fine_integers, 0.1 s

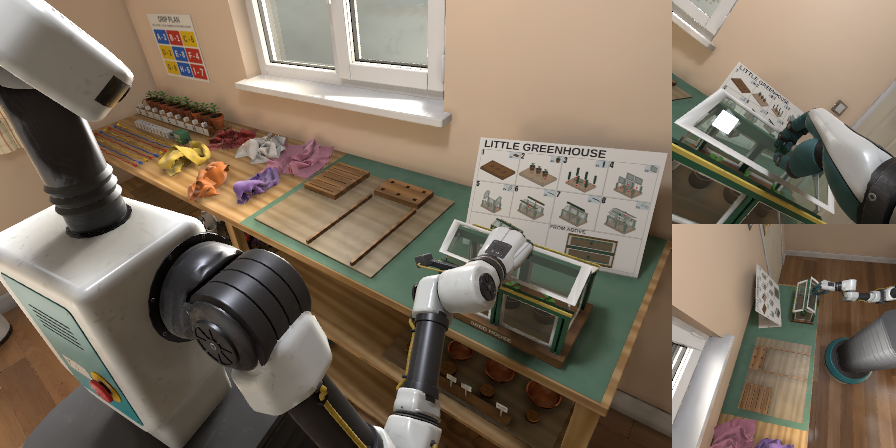R 523 -351 967, 62 -11 -78, 77 -13 63, 6, tips 16 37 124, 24 56 125, 6 58 125, -10 43 56, -22 42 51. Base. Camera -178 -453 1555, 66 48 -58, 51 -85 -13
52281,-35074,96672,19596,16485,5796,558,1572,3653,12385,2362,5624,12510,565,5799,12460,-1026,4279,5591,-2192,4166,5080,0,0,0

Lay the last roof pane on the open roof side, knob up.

52261,-35040,95692,19540,16577,5851,0,1569,4853,11985,2277,5003,12267,551,5173,12185,-1063,4231,5567,-2149,4165,5069,-9,-9,-5
